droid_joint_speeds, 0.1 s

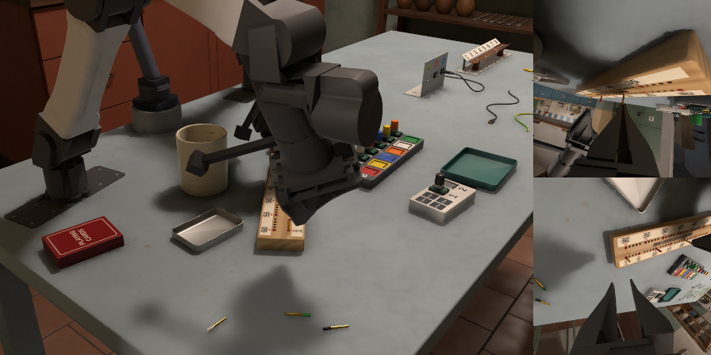R joints -5 31 78 66 61 -34, 454 -276 71, 12 47 -87, -52 78 35, 26. L joints 59 24 107 -1 109 16, 362 -111 46, 65 -45 -61, 56 83 -2, 3. Camera 720 -833 441, -43 77 -46, 87 49 0

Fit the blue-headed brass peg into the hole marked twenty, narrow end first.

[-0.03, 0.12, -0.19, 0.01, 0.20, 0.00, 0.66, 0.00, 0.05, 0.00, -0.02, 0.00, 0.00, 1.00]
